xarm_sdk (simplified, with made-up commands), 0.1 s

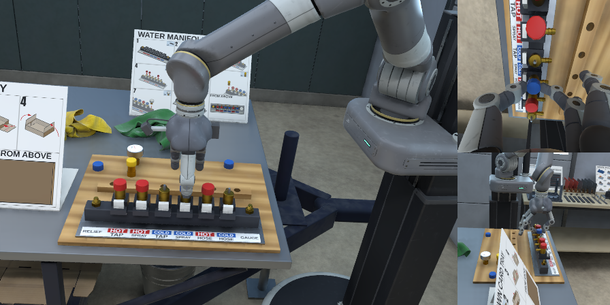R 604 129 124, -2 4 -100, -9 -99 -4, 20, tips 0 -23 175, 30 96 176, 0 20 176, -30 95 176. Camera 699 988 707, -18 -85 -49, -98 15 10
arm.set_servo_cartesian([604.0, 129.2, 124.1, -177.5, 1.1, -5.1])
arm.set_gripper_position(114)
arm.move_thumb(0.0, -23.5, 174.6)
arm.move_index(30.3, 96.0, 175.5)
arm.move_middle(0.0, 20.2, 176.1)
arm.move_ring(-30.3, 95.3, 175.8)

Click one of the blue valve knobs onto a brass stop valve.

arm.set_servo_cartesian([603.2, 128.7, 111.0, -177.6, 1.5, -5.2])
arm.set_gripper_position(30)
arm.move_thumb(0.0, 5.2, 161.5)
arm.move_index(30.3, 95.4, 175.8)
arm.move_middle(0.0, -22.7, 153.3)
arm.move_ring(-30.3, 94.5, 175.8)
